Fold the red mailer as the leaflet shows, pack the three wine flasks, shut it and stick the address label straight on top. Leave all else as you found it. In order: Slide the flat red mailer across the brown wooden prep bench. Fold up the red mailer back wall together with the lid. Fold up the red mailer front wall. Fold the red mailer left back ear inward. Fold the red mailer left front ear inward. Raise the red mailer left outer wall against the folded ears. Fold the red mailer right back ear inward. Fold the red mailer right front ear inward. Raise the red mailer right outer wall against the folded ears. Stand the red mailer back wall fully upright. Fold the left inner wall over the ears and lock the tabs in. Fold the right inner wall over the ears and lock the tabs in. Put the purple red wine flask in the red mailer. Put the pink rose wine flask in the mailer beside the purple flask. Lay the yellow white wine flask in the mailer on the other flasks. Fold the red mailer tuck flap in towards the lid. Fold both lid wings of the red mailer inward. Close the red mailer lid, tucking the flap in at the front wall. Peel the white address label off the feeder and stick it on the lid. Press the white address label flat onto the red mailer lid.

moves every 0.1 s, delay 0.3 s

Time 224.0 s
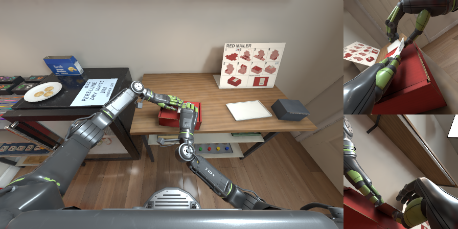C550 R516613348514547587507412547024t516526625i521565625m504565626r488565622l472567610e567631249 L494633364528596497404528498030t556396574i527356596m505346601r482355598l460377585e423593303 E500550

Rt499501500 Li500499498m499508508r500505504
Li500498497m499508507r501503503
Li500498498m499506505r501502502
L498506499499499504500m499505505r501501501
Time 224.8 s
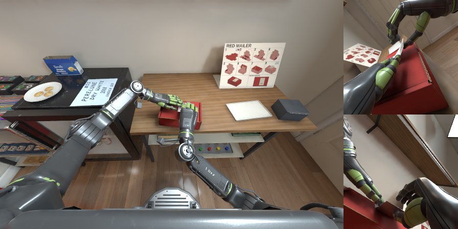C550 R517612350514547587507412546021t515529624i521565625m504565626r488565622l472567610e567631250 L494633365528596497404528497030t556396574i527356597m504347602r483355598l460377585e423593303 E500550

Li499501501m498510510
Li499501500m498511511r499504503
Li500501501m498511511r500507507
Li500500499m498511511r499503502
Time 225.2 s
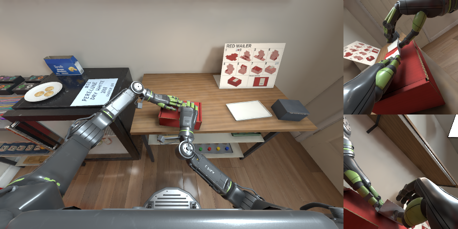C550 R517612351514547587507412546022t514528625i521565625m504565626r488565622l472567610e566631251 L494634365528596497404528497031t556396574i527356596m505345600r483354597l460377585e423593303 E500550

Lm498511511r499507506
Rt500500499 Li500499498m498511511r499503501
hold
R502500501 Li500499498m498511512r499505503
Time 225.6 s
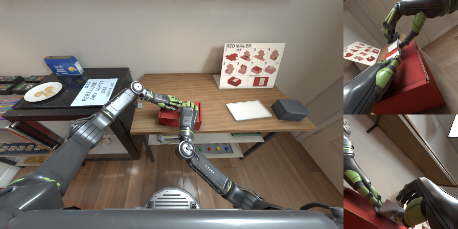C550 R517612351514547587507412546022t515528625i521565625m504565626r488565622l472567610e566631251 L494634365528596497404528497030t556396574i527357598m504346601r483355597l460377585e423593303 E500550

Li500499498r499502500
Li500500498m498513513r499503503
Li500499497m498513513r499504504
Rt499501500 Li500500497m498514514r499504505
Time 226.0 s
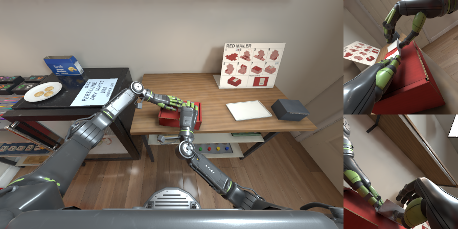C550 R517612351514547587507412547022t515528624i521565625m504565626r488565622l472567610e566631251 L494634364528596496404528497031t556396574i527356597m504344599r482354594l460377585e423593303 E500550

R501499499 Li500498495m498515515r499504505
R500500497 Li501498494r500504506
R500500495 Li500501500m498516516
R501499494 Li500502504r500505506
R501499495 Li500502505m498517516r500505507
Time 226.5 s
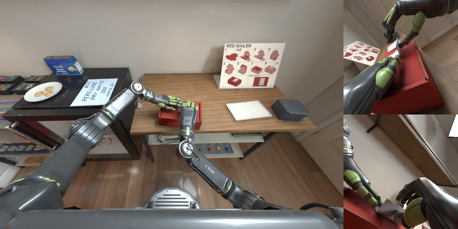C550 R517612351514547587507412546022t515529624i521565625m504565626r488565622l472567610e566631251 L494634364528596496404528497032t556396574i527354592m504344599r482354595l460377585e423593303 E500550

R501500496 Li500500502m498517516
R500500495 Lm498517517
R500499494 Li500502502m498517516
R501499501 L501499500500500500500i500502503m498518517r499505505
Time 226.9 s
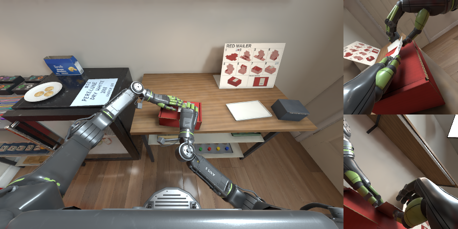C550 R517612349514547587507412547022t515528624i521565625m504565626r488565622l472567610e567631249 L494634364528596496404528497031t556396574i527355595m504345600r482354596l460377585e423593303 E500550

Rt500502500 Li500502503
Rt500501500 Li500501501
Li500500499m498514511r500498497
R501499499 Li500499499m498513510r501497496
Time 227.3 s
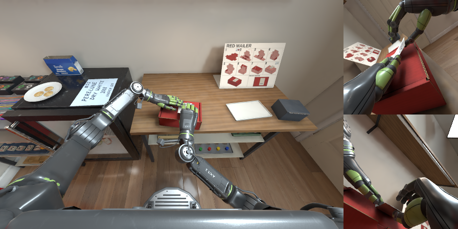C550 R516613348514547587507412546022t515528624i521565625m504565626r488565622l472567610e566631249 L494633364532595497405532497028t556396574i527356597m504351607r482358601l460377585e422594302 E500550

Li500499499m498512510r501497497
Rt499500500 Lm498510508
R500499500 L498507498499500505500m498509508
R501499502 L498513497497500509500m498509507
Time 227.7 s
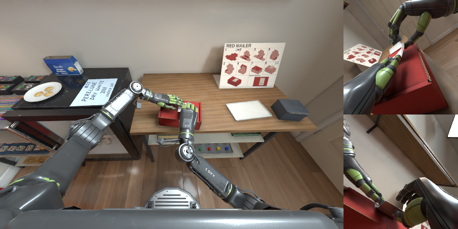C550 R516612348514547587507412547021t516529624i521565625m504565626r488565622l472567610e566631249 L494632365531595497405531497027t556396574i527356597m504352608r482356598l460377585e423593303 E500550

R501499504 L498515496497499511500m499508507
R501499505 L499514496m499510510
R502499505t500499500 L500513497498500508500
hold
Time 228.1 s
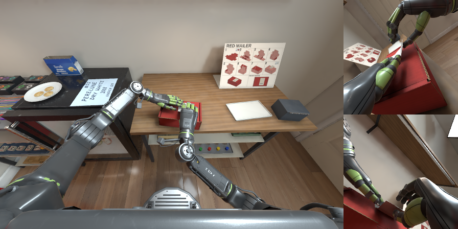C550 R517612349514547587507412547021t515529624i521565625m504565626r488565622l472567610e566631250 L494634365528596496404528497030t556396574i527356597m504346601r483354596l460377585e423593303 E500550

Lr500503504
Li500502502m498514515r499504505
R501500500500500501500 Lm498515515
Li500503503m499516516r500505506
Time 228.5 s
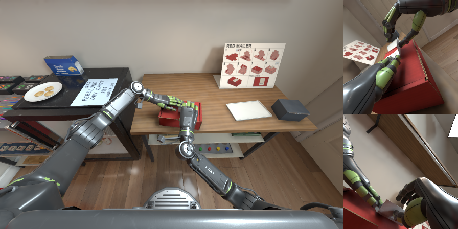C550 R517612351514547587507412546022t514528624i521565625m504565626r488565622l472567610e566631251 L493634364527596497404527496032t556396574i527355595m504344598r483352594l460377585e423593303 E500550

Lm499516516r500506507
Rt501500500 Lm499516516
R502500500498500500500 Li500502503m499517516r500506507
R502500500491500501500t501501500e503498509 Li500503503m499517516r500506507
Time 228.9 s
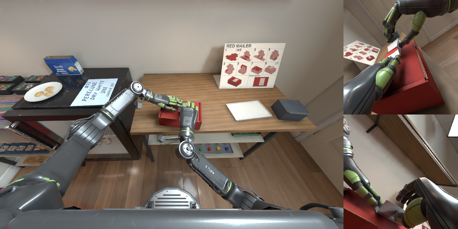C550 R517612351514547587507412546022t514528624i521565625m504565626r488565622l472567610e566631251 L494634364528596497404527496031t556396574i527356596m504345600r482353595l460377585e423593303 E500550

R501501501485500503500e502496515 Li500502503m499517516r500506507
R501502501483499503500e498497515 Lm499517516
R501502501483499503500e498496517 Lr500505505
R501501501483500503500e500493522 Li500501501m499517516
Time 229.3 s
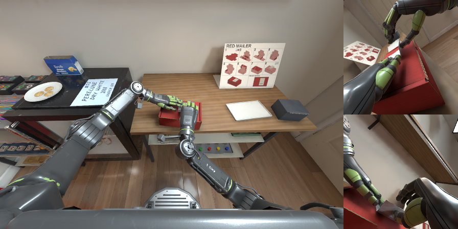C550 R517613351513557581509418557022t515528624i521565625m504565626r488565622l472567610e567630254 L494634365528596497404528496030t556396574i527357597m504346601r482354597l460377585e423593303 E500550

R501502501483500503500e501491525 Lr500506506
R501503501483500502500e501490526 Lm499517516
R501503501483500502500e500489527 Lr500506507
R501503502483500503500t501499500e498489525
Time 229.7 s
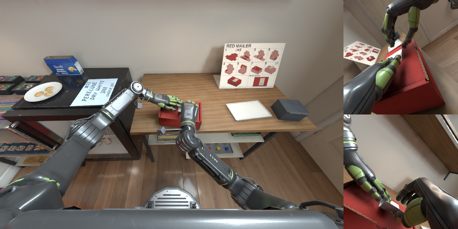C550 R517615350509577563512436576021t515529624i521565625m504565626r488565622l472567610e567627263 L494634364528596497404528496030t556396574i527357598m504346601r482354596l460377585e423593303 E500550

R501503503482500503500 Lm499518517r500507507
R501503503482500503500 Li500501500
R501503502486499502500
R501502501493499501500
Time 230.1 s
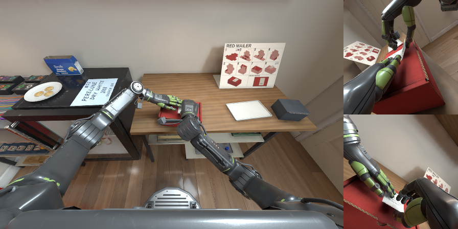C550 R517617350506592538515462591022t515528624i521565625m504565626r488565622l472567610e565623273 L494633365528596497404528496030t556396574i527357598m504346602r482355597l460377585e423593303 E500550

hold
hold
Rt501501500 Li500499500
R500499499 Lr500507507
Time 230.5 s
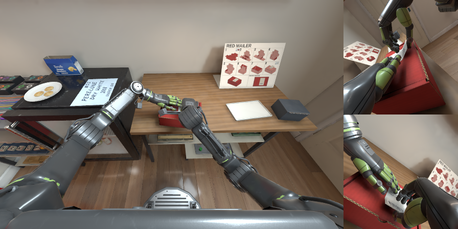C550 R517618350504596529514471595023t515527624i521565625m504565626r488565622l472567610e563622276 L494633364528596497404528497029t556396574i527358597m504346602r482355597l460377585e423593303 E500550

R500499496t501502500
R500499495
R500499494 Lm499518516r500507508
R500499494t500499500
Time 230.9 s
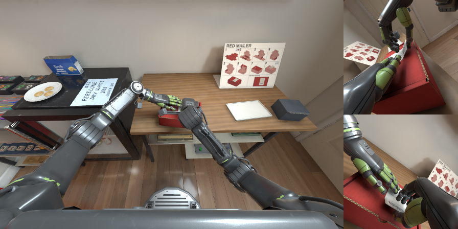C550 R517618349504596529514471594021t515529624i521565625m504565626r488565622l472567610e563622276 L494633364528596497404528497030t556396574i527357597m504346602r482355597l460377585e423593303 E500550

R500499494
R500500495t499499500
R501500495 Lr500507507
R501499495
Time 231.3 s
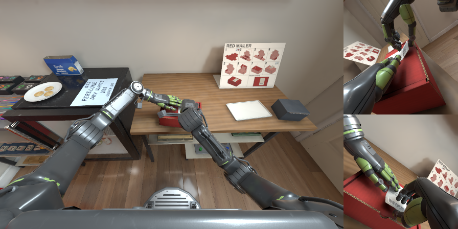C550 R516617347504596529514470594022t516529624i521565625m504565626r488565622l472567610e562622275 L494633364528596497404528497030t556396574i527357597m504347602r482355598l460377585e423593303 E500550

R501499495
hold
hold
R501500500
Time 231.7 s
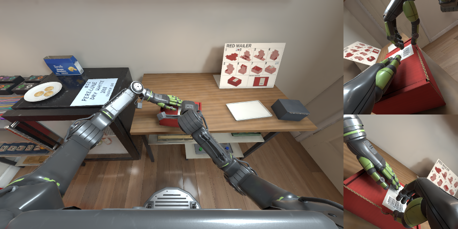C550 R516617345504596529514470594022t515528624i521565625m504565626r488565622l472567610e562623274 L494633364528596497404528497030t556396574i527357597m504347602r482355598l460377585e423593303 E500550

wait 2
R506496495502499500500
R512493490504496500500e519500492 Lr500506506
R516493493508493501500e531500487
R518494500511490501500
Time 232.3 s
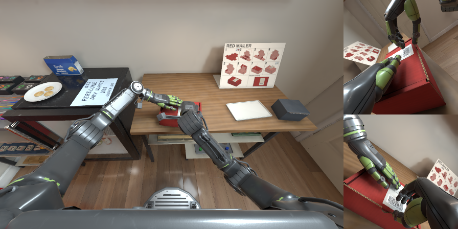C550 R517617344504595530514469594022t515528624i521565625m504565626r488565622l472567610e563623273 L494633364528596497404528497030t556396574i527357597m504347602r482355598l460377585e423593303 E500550

R518494505512489500500
R518494506512488500500
R518496507513488501500
R518496510513489501500
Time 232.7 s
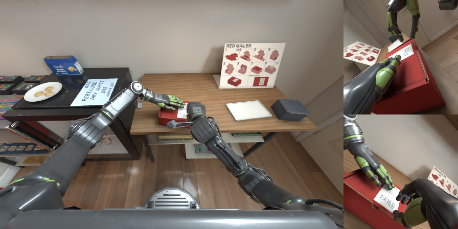C550 R523614343499590544501456590022t515528624i521565625m504565626r488565622l472567610e578623267 L494633365528596497404528496030t556396574i527357597m504347602r482355597l460377585e422593303 E500550

R517498516510491501500
R515502523506494501500
R512505527503497500500
R510506527
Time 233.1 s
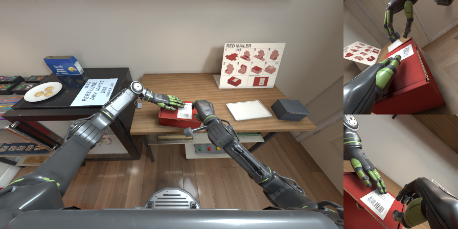C550 R530612348490580558487441579022t515528624i521565625m504565626r488565622l472567610e594618259 L494633365528596497404528496030t556396574i527357597m504347602r482355597l460377585e422593303 E500550

R506507518 L499510498
R502509507 L500507498
R501509501 L500504498
R500509499 L500501498m499516514
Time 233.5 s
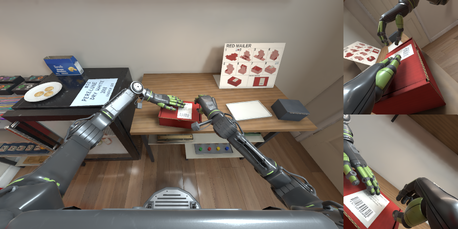C550 R534615358488579560485439578022t515528624i521565625m504565626r488565622l472567610e597615261 L494633364528596497404528497029t556396574i527357597m504347602r482356598l460377585e422593303 E500550

R500510499 L500500498498501507500
R500511499e500501496 L500499498
R500510500 L499500499r500500501
Rt500491503 L499502499m501512509
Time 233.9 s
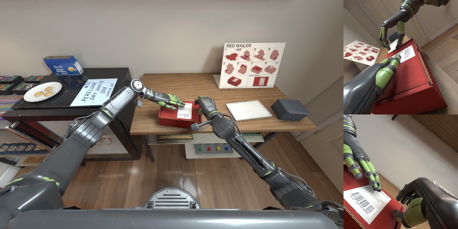C550 R534618359488579561485438577018t515532623i521565625m504565626r488565622l472567610e596617259 L494631364525597496403525497027t556396574i527357597m504351607r482359602l460377585e422592304 E500550

Rt500488503 Lm501511508r500496496
Rt499485504 Lm501510508
Rt499484504 L498504498m502507506r500497496
R500507501t499482504 L499505488m502506505
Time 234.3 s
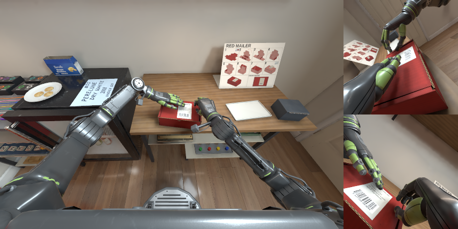C550 R534619359488578561485438577013t516537622i521565625m504565626r488565622l472567610e596616259 L494630364524597495403523497026t556396574i527357597m503354609r482359602l460377585e423591304 E500550

R500509501t499480504 L500506476m502505505
Rt499479504 L501506469500501503500m503504504
Rt499477504 L502506468m504504504
Rt499476503 L506505473501501503500m505503503e485504490
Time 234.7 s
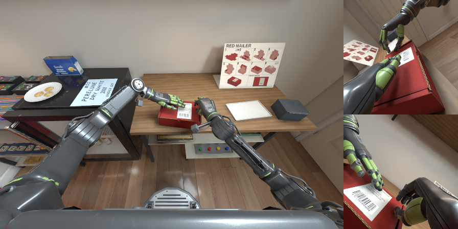C550 R534619359487578561485438577014t515536623i521565625m504565626r488565622l472567610e596616259 L494631360523597496403523496027t556396574i527357597m502352607r482356598l460377585e419593302 E500550

Rt499474503 L511504480502501502500m505503503
Rt500473503 L511506487502501502500m505503503
Rt500472503 L508509493501501502500m504502503
Rt500471503 L504512496m503503503
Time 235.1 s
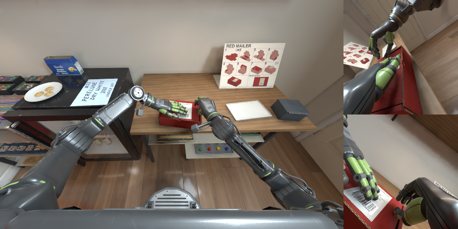C550 R534619359488578561485437577015t515535623i521565625m504565626r488565622l472567610e596616259 L497632349522597498403522497028t556396574i527357597m504350605r482356598l460377585e413596297 E500550

Rt499470503 L501514498m502504504
Rt500469502 L494512499i500500499m501504505
Rt500468502 L487510500i500500499m501506507
Rt500467502 L481507502499501505500i500501502
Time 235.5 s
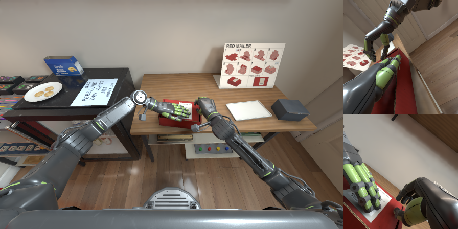C550 R534618359488578562485437576016t515534623i521565625m504565626r488565622l472567610e596616259 L499634348524597500403524497031t556396574i527356596m506345600r482354596l460377585e413598296 E500550

Rt499466502 L478506502i500501502m500510511r501504505
Rt498465502 L477506502i500503504
L477506502i499504505m498511512r500505506
Rt497464502 L477506503i499505506m497511512r500506507
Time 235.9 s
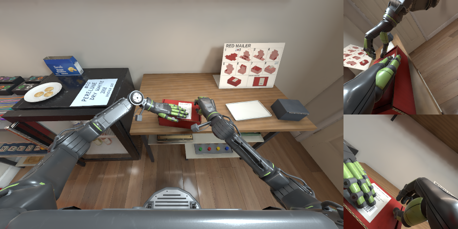C550 R534618359487578562485437576017t517533623i521565625m504565626r488565622l472567610e595617259 L493635348524597500403524499033t556396574i527354594m507343597r482352593l460377585e409598295 E500550

Rt497464501 L477506503i499506506m497511512
L483502504498499504500i500502501m497511512r500506506
L492497506497499504500i499505504m498511512
L499494508497499504500i500500498m498511511r499504504
